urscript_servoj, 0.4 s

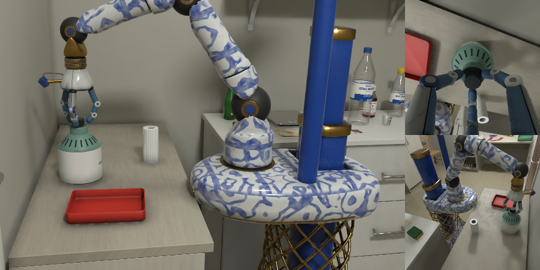R joints 19 27 7 87 -3 66 90, 540 -122 961, 0 0 -100, -21 -98 0, 42, tips 0 -29 147, 25 14 146, -25 15 146. Torso joints 465. Camera 434 1185 1310, -19 -94 -29, -98 19 3
servoj([0.3311, 0.4665, 0.1155, 1.5217, -0.0590, 1.1529, 1.5749])
rq_move(180)
set_thumb([0.000, -0.029, 0.147])
set_index([0.025, 0.014, 0.146])
set_middle([-0.025, 0.015, 0.146])
set_torso([0.465])

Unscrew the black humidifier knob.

servoj([0.3345, 0.4679, 0.1198, 1.5207, -0.0614, 1.1527, 1.5531])
rq_move(202)
set_thumb([0.000, -0.021, 0.147])
set_index([0.020, 0.011, 0.147])
set_middle([-0.020, 0.012, 0.146])
